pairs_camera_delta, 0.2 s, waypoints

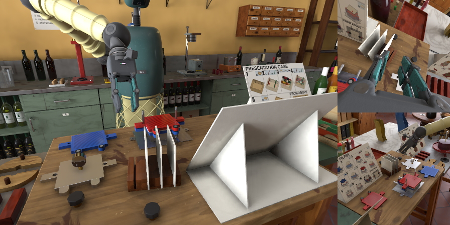R -123 -24 547, 19 95 -24, -91 8 -41, 35. Base. Camera 388, 0 -93 -36

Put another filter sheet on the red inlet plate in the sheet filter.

position x=+29 y=+19 z=-21 rotation rx=-1.8 ry=+8.4 rz=+0.3 | base forward=+0 left=+0 turn_left=+0.0
